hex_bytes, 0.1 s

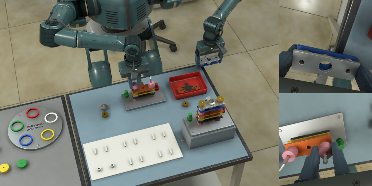R -63 1353 1281, 0 100 -1, -96 0 -28, 22. L 258 1430 1477, -1 100 0, -96 0 -28, 93. Base. Camera 1454, -2 74 67, 100 3 0

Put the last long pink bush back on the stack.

801800819800800800D808008008008008008003DC800800800
